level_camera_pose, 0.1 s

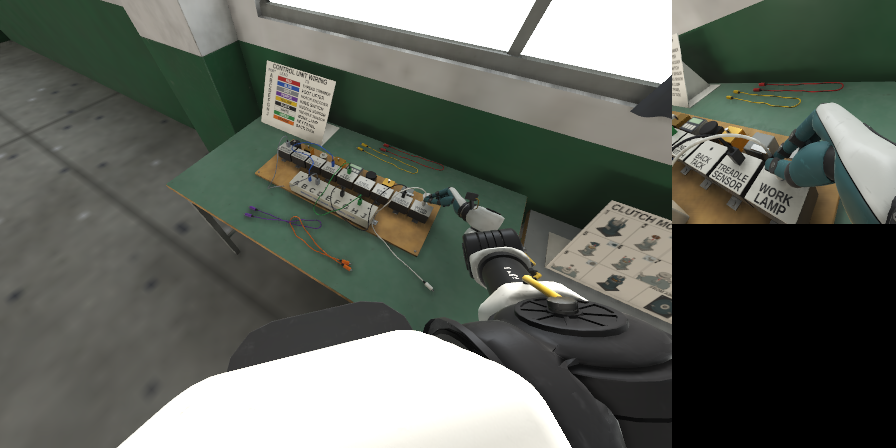R 361 683 555, -74 58 34, 37 -6 93, 0, tips 22 37 126, 17 50 125, 7 44 68, -10 42 61, -21 40 55. Base. Head -12 57. Camera 782, 0 84 54, 100 0 0
R590671389426558534537494593000t500500500i500500500m500500500r500500500l500500500 B500500500 E500500

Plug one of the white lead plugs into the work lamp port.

R589675387426560532537496593000t493513496i501491497l500500499
